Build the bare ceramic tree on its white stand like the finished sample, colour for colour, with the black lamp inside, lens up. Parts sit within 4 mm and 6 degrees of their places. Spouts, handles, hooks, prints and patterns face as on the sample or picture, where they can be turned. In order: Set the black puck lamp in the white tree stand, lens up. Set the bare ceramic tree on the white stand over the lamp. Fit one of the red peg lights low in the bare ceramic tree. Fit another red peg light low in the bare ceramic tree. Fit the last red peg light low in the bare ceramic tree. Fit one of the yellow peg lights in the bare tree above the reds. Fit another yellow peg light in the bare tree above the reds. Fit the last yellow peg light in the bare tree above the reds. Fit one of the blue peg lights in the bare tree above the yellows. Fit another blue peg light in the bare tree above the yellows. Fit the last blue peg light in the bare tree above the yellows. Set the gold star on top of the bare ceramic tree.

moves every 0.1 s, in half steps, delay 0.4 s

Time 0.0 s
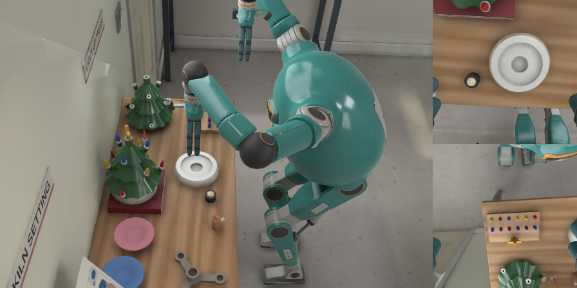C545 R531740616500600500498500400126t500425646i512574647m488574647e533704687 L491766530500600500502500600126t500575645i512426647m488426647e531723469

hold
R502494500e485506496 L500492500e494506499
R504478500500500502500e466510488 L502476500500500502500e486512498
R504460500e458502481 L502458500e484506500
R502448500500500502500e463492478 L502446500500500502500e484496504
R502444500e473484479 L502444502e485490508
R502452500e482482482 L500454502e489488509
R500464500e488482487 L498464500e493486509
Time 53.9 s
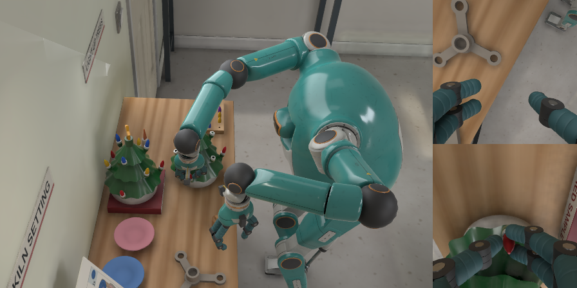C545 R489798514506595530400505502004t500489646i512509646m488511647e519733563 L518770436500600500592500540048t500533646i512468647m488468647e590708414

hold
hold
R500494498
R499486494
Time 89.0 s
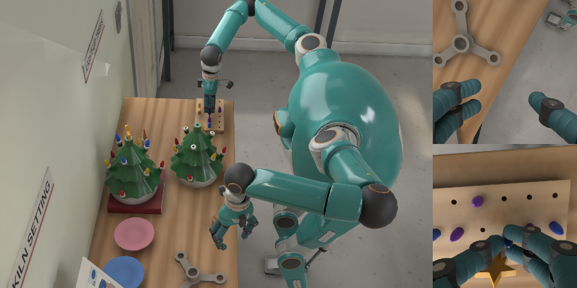C545 R503805607500600499497499400000t500491645i512507646m488508646e539731670 L518770436500600500592500540048t500533646i512468647m488468647e590708414

R467442423495516493500
R467442421495516493500e452478435
R467442423495514493500
R467442423495514493500
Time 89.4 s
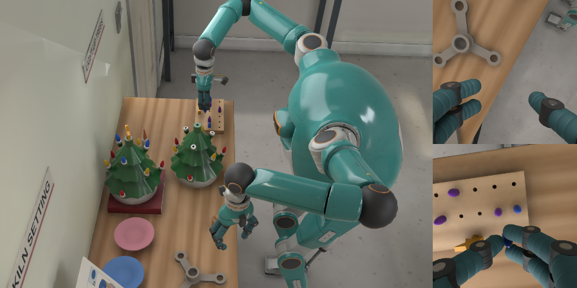C545 R498792595505600496488496401000t500491645i512506646m488507646e532727664 L518769436500600500592500540048t500533646i512468647m488468647e590708414

R467442423495516493500
R467442423495516493500
R467442423495514493500
R469444423497514492500
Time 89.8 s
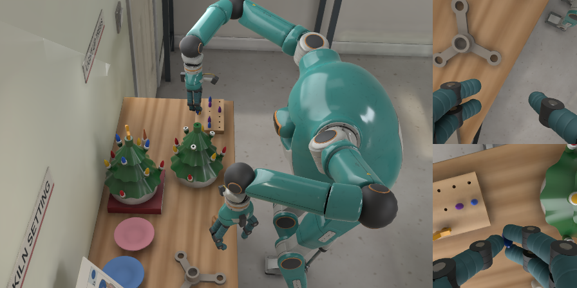C545 R491779578510599491477494403000t500491645i512506646m488507646e522723651 L518770436500600499592500540048t500533646i512468647m488468647e590708414

R470448429497514492500e483474421
R475460442497512494500
R483474458498508496500
R493494473498506496500
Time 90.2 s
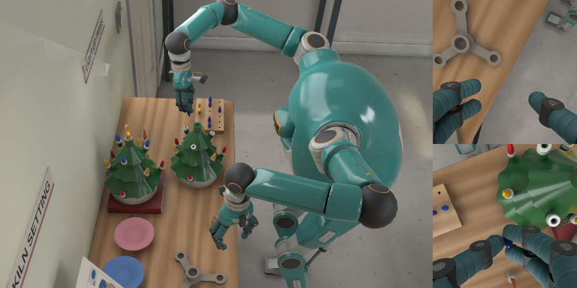C545 R484767562515598486466492406000t500491645i512506646m488507646e514720635 L518770436500600499592500540048t500533646i512468647m488468647e590708414

R498510486498504498500
R502516496
R502510500500502500500
hold
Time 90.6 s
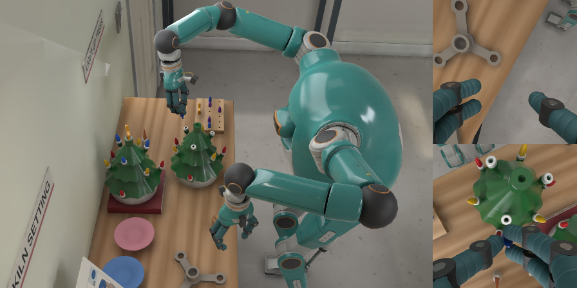C545 R479759550519597483459493409000t500491645i512506646m488507646e511716620 L518770436500600500592500540048t500533646i512468647m488468647e590708414

hold
R504510504498500500500
R509520507496500500500
R511528505496500498500
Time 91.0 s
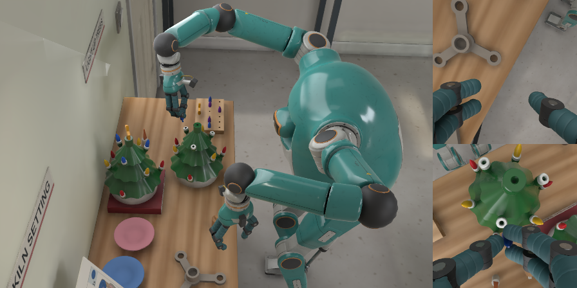C545 R479761549519597482457492410000t500491645i512506646m488507646e511717619 L518770436500600500592500540048t500533646i512468647m488468647e590708414

R510530501496500498500
R508528497
R504520498
R502516498
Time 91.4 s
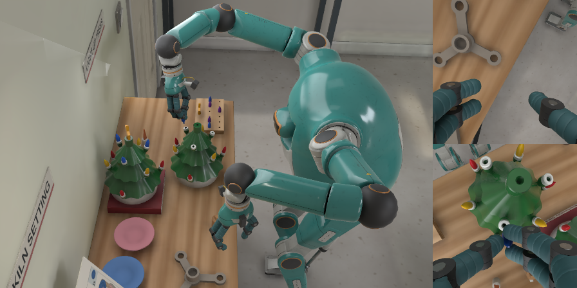C545 R481764550519596481457491410000t500491645i512506646m488507646e511718621 L518770436500600500592500540048t500533646i512468647m488468647e590708414

R502514498
R502508498
hold
hold
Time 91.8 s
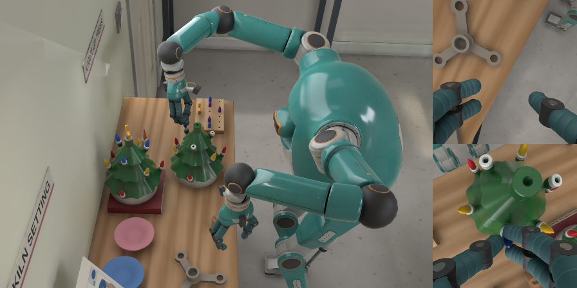C545 R482769549520596479457490411000t500491645i512506646m488507646e511722624 L518770436500600500592500540048t500533646i512468647m488468647e590708414

Ri500501500m500500499
Rt500497500i500504500m500504500
Rt500493500i500509500m500508500
Rt500492501i500510501m500509501
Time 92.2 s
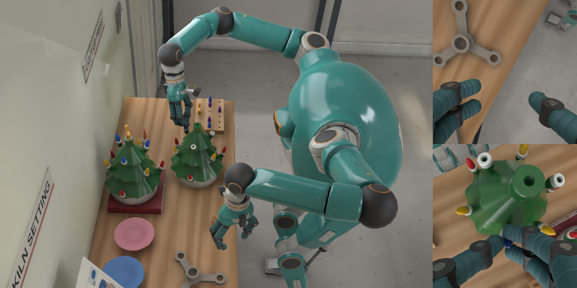C545 R482771549520596479456490411000t500491645i512506646m488507646e510723624 L518769436500600500592500540048t500533646i512468647m488468647e590708414

Ri500509501m500508501
Rt500497500i500505500
R500500500t500498500i500502500m500502500
hold
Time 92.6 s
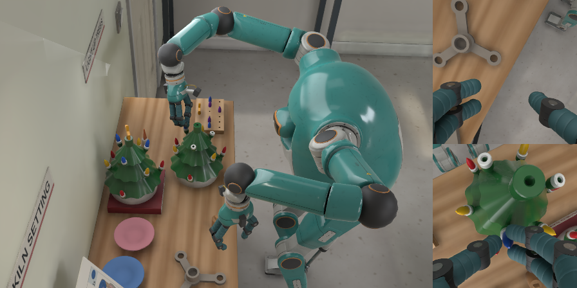C545 R482771549520596479457490411007t500487645i512511646m488511646e510723624 L518770436500600500592500540048t500533646i512468647m488468647e590708414

R500498500
R498492502
R495478505
R493462507e506474499
R493458511502502502500
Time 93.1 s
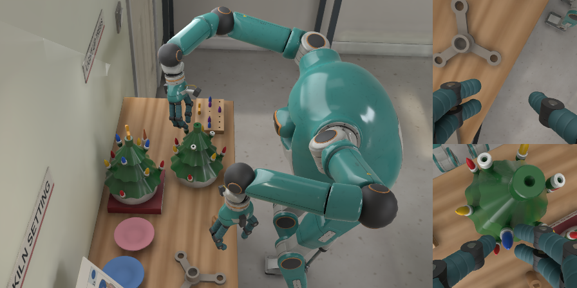C545 R482771549520596480457490411018t500482646i512517646m488517647e510723624 L518770436500600500592500540048t500533646i512468647m488468647e590708414

R496466515506506503500
R503488522506510503500t500502499i500499500m500499500
R514516533506510503500t500503499
R526542547508512503500t500502500
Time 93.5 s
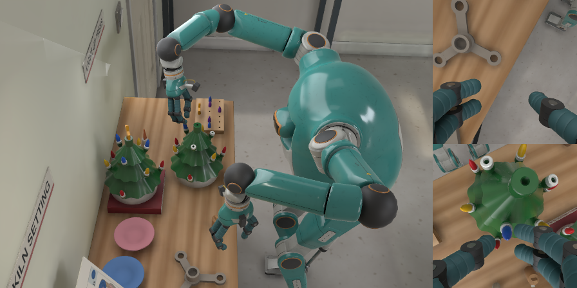C545 R481765550519596479456490411018t500482646i512517646m488517646e511720623 L518770436500600500592500540048t500533646i512468647m488468647e590708414

R533556561509514505500t500502500i500499500m500499500
R538564568511516505500i500499500m500499500
R540566570511518505500
R540566568511518505500t500502500i500498500m500498500e529508563
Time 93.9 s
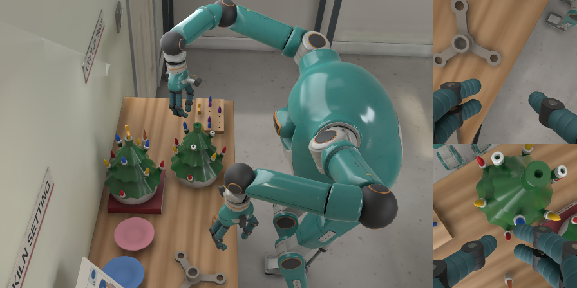C545 R483765556516597483451493413016t500484645i512517646m488516646e513717627 L518770436500600500592500540048t500533646i512468647m488468647e590708414

R540564568511518507500t500499500m500499500
R540564568511518507500t500499500i500499500
R540564568509518507500
R535562562509516507500
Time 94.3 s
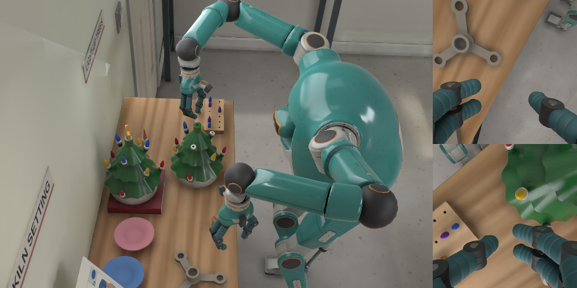C545 R491779571510599489440497420014t500485645i512516646m488516646e517721642 L518770436500600500592500540048t500533646i512468647m488468647e590708414

R530554553507514505500
R520546536506510503500
R510536517504508504500
R504524504
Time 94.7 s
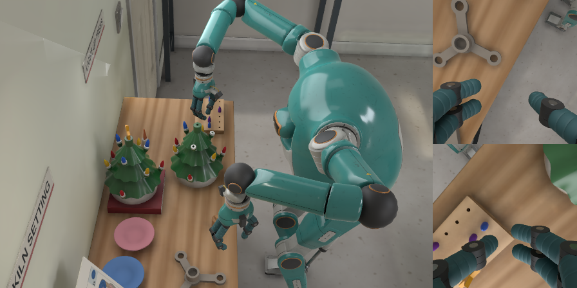C545 R499793585503600496430499429013t500484645i512514646m488515646e525723654 L518769436500600500592500540048t500533646i512468647m488468647e590708414

hold
hold
hold
R500508500
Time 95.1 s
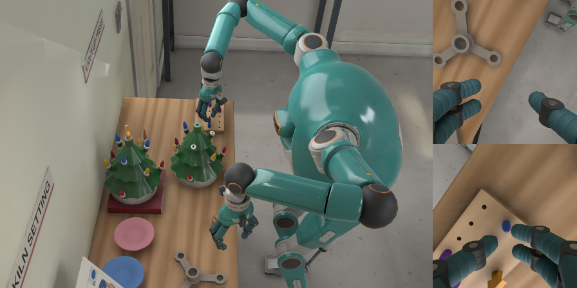C545 R503802592500600499425500434013t500484645i512514646m488515646e528727660 L518770436500600500592500540048t500533646i512468647m488468647e590708414

R500518500
R502528500
R502532500
R502528500e496508496
R500520500
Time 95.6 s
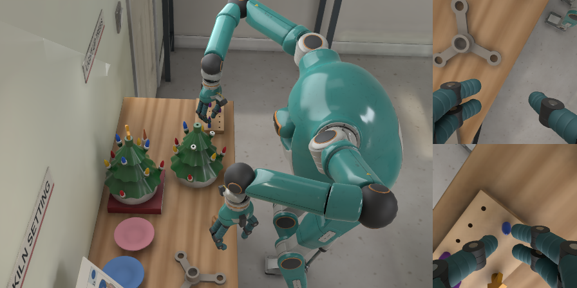C545 R503803592500600500425500434013t500484645i512514646m488515646e528727660 L518769436500600500592500540048t500533646i512468647m488468647e590708414

hold
R500504500
hold
Rt500504500i500495500m500495500
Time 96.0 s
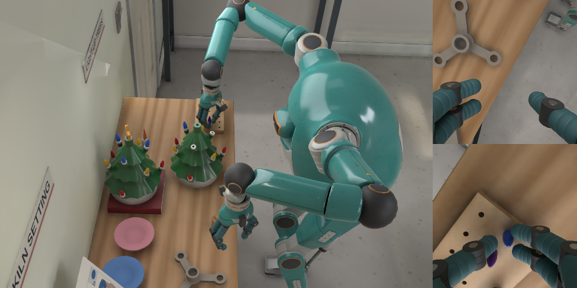C545 R503809592500600500425500434013t500484645i512514646m488515646e527730659 L518770436500600500592500540048t500533646i512468647m488468647e590708414

hold
Rt500504500
Rt500504500i500495500m500495500
Rt500504500i500495500m500495500
Rt500499500i500495500m500495500
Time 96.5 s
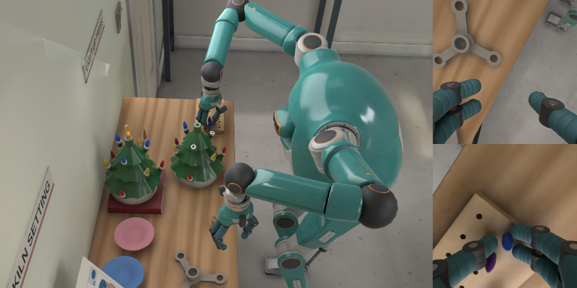C545 R503811591500600500425500434012t500485645i512514646m488514646e527731659 L518770436500600500592500540048t500533646i512468647m488468647e590708414

Rt500501499i500499499m500499499
Rt500502499m500499499
R500494500t500505499i500499499m500499499
R500484500
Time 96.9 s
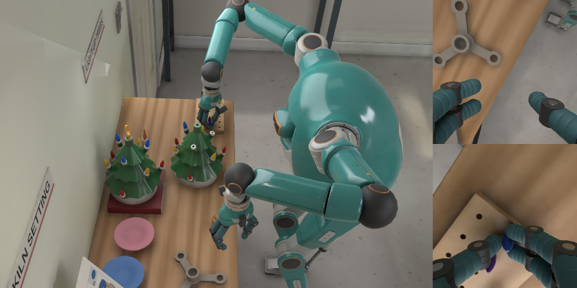C545 R503811591500600500425500434003t500489646i512509647m488509647e527731659 L518770436500600500592500540048t500533646i512468647m488468647e590708414

R500470500502502500500
R500458500
R499440492504504500500
R496422482506508499500
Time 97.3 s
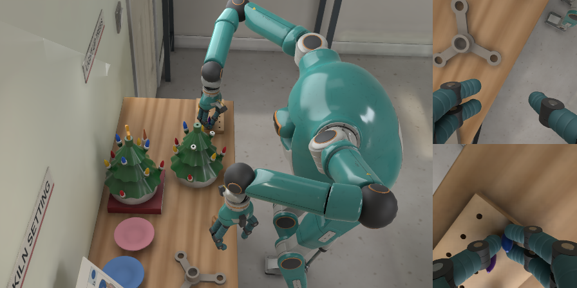C545 R503810591500600500425500434002t500489645i512508646m488508647e527730659 L518770436500600500592500540048t500533646i512468647m488468647e590708414

R492416465508508499500
R487422441508508497500e467456441
R484428427508510497500
R483428421508510499500
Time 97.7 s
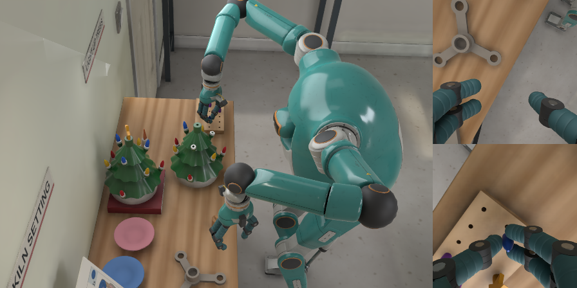C545 R503803591500600501424500435002t500490646i512508647m488509647e528726659 L518770436500600500592500540048t500533646i512468647m488468647e590708414

R483430421508508501500
R483430423508508501500
R483430423508510499500
R483430423508510499500e489458407
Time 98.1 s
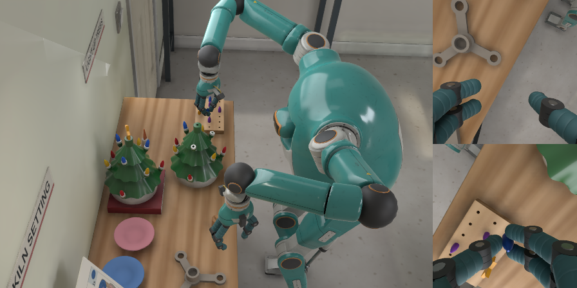C545 R501784580502600506420505441002t500490646i512508647m488509647e521717647 L518769436500600499592500540048t500533646i512468647m488468647e590708414

R483432421508508501500
R483434419506508501500
R482448414506510501500
R479468406508510501500
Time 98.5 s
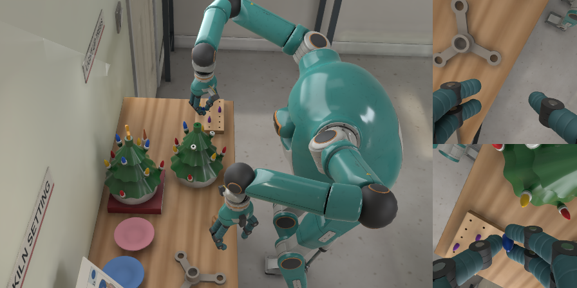C545 R497769564503599512416509447002t500490646i512508647m488509647e515710628 L518770436500600499592500540048t500533646i512468647m488468647e590708414

R479494402508510501500
R479514402508510503500
R482524415506508503500
R487526437504506502500e522522413
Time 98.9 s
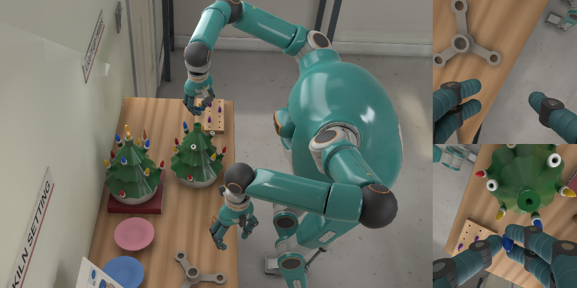C545 R494755546504598517413512453002t500490646i512508647m488509647e515703606 L518770436500600499592500540048t500533646i512468647m488468647e590708414

R492526463504504502500
R496524486
R498522500500502502500
hold
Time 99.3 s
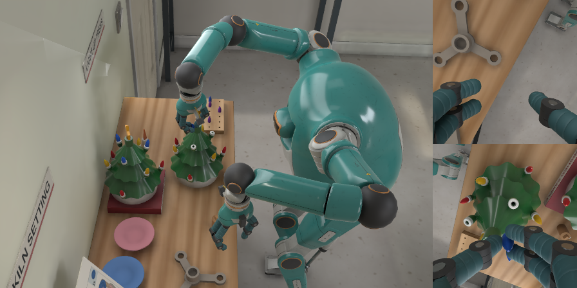C545 R489756526506597523410515460002t500490646i512508647m488509647e517707580 L518770436500600499592500540048t500533646i512468647m488468647e590708414

hold
hold
R506510503
R511522509502500500500
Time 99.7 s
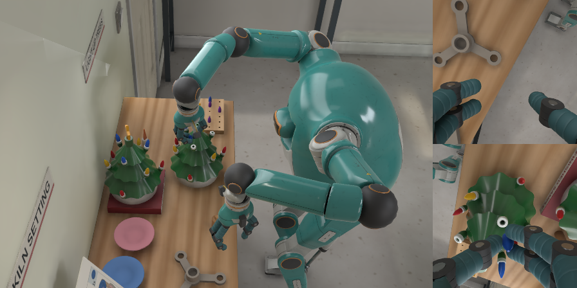C545 R488762521506597525409515463002t500490646i512508647m488509647e519710573 L518770436500600500592500540048t500533646i512468647m488468647e590708414

R510530513
R507532511
R505530507
R503524506
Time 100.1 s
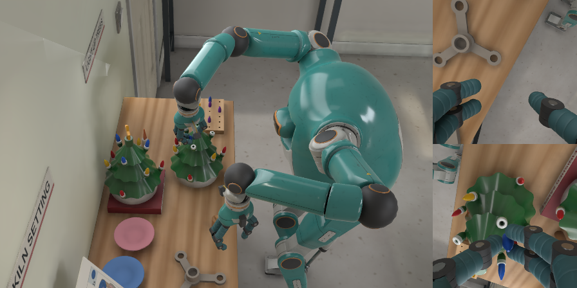C545 R489763522505597525408515463002t500490646i512508647m488509647e518710574 L518770436500600500592500540048t500533646i512468647m488468647e590708414

R502518504
R500514504
R500508504
hold
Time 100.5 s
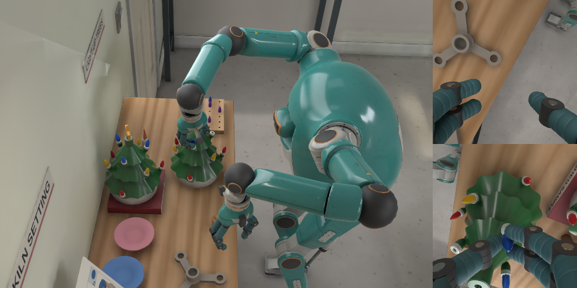C545 R490769524505596526408515463002t500490646i512508647m488509647e516713578 L518770436500600500592500540048t500533646i512468647m488468647e590708414

hold
hold
Rt500501500i500499500m500499500
Rt500499500i500499500m500499500
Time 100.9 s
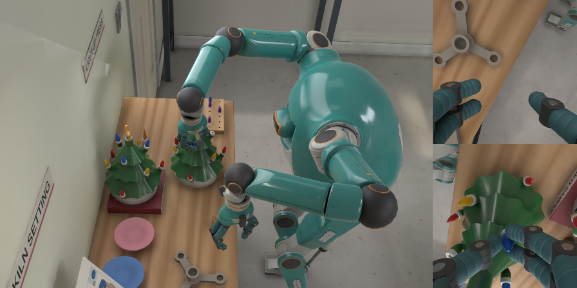C545 R491772525506596526408515463002t500490646i512508647m488509647e515714579 L518770436500600500592500540048t500533646i512468647m488468647e590708414

Rt500498500i500502500m500502500
Rt500497500i500503500m500503500
Rt500496500i500505500m500505500
Rt500494500i500508500m500508500
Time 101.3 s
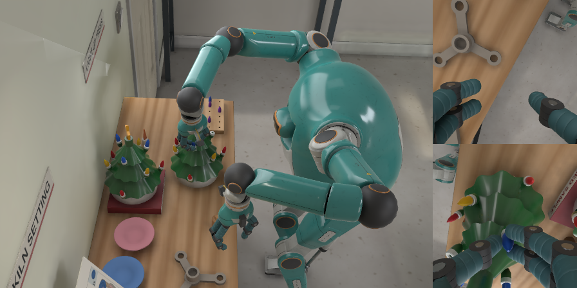C545 R491772525506596526408515463002t500490646i512509647m488509647e515714579 L518770436500600500592500540048t500533646i512468647m488468647e590708414

Rm500506500
Ri500504500
hold
hold
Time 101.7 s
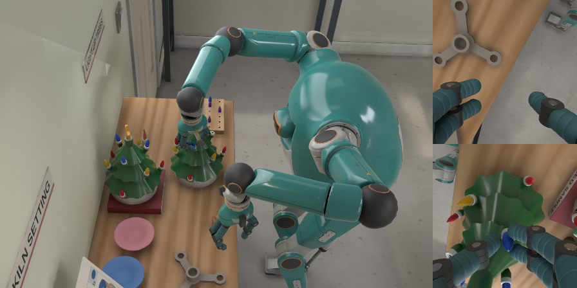C545 R491772525506596526408515463009t500486646i512512647m488512647e515714579 L518770436500600500592500540048t500533646i512468647m488468647e590708414

R500496498
R500490496
R499478494
R499462490
R499454494
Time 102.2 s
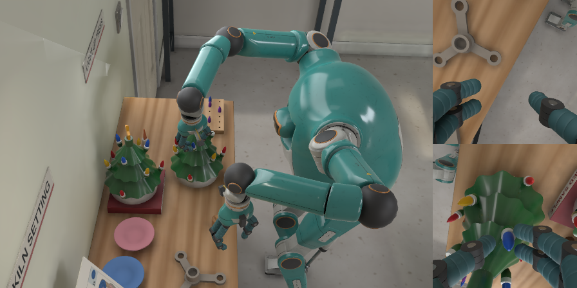C545 R491772525506596526408515463018t500482646i512517647m488517647e515714579 L518770436500600500592500540048t500533646i512468647m488468647e590708414

R500456504498502500500e509472505
R501464530496504502500t500504499i500497499m500497499
R505470560496506502500
R510474583494506503500t500503499i500498499
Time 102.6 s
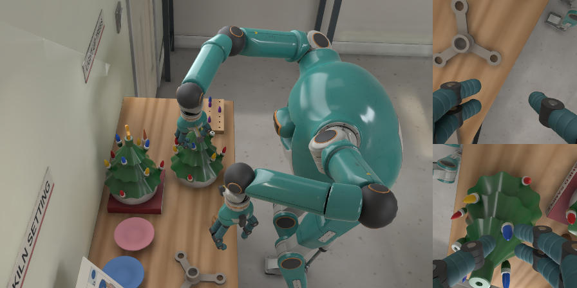C545 R490766523506596526408515463018t500482646i512517647m488517647e516712577 L518770436500600500592500540048t500533646i512468647m488468647e590708414

R511476597494508501500i500498500
R512480603494508501500t500499500i500500501e500474621
R514490605494508501500
R514502605496508502500
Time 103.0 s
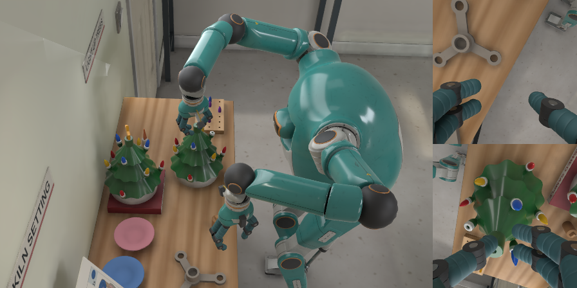C545 R491758532505597523407513465013t500485645i512515646m488515646e516706585 L518769436500600500592500540048t500533646i512468647m488468647e590708414

R512516605496508500500
R512528601494506501500
R513540595494506501500
R513548593494508501500e531520597
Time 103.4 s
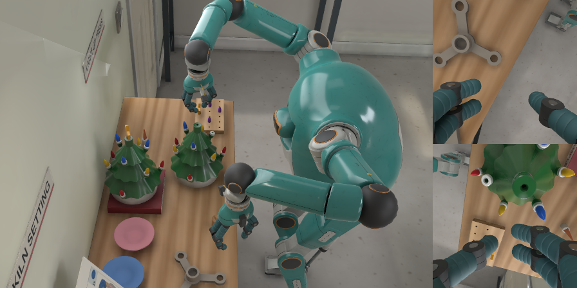C545 R494755554504598518405509470013t500484645i512515647m488515646e516701611 L518769436500600500592500540048t500533646i512468647m488468647e590708414

R513550593494508501500
R511552593494506503500
R511552591494506503500
R513552591494508501500
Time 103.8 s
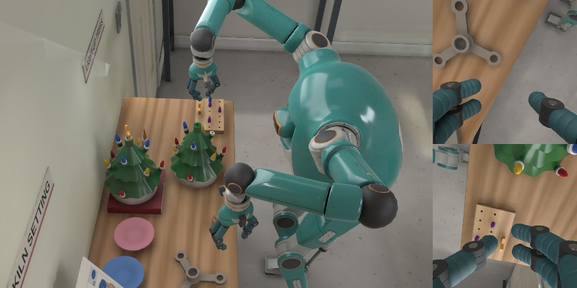C545 R497762575503599514403506475013t500484645i512515647m488515646e520705635 L518770436500600500592500540048t500533646i512468647m488468647e590708414

R513552591496508500500
R511552591496506500500
R511552591494506501500e572518564
R513552591494506501500e573514556
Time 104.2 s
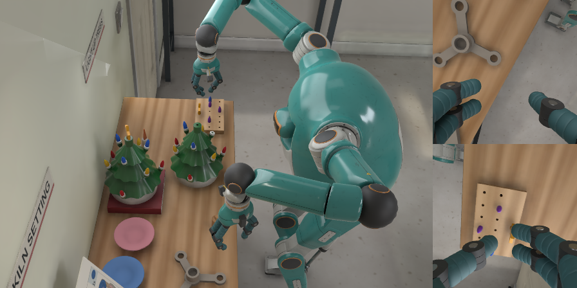C545 R500773595502600509402503480013t500484645i512515647m488515646e529710655 L518770436500600500592500540048t500533646i512468647m488468647e590708414

R512552589494508503500
R511556573494508503500
R506564548496506500500
R503560522496504500500
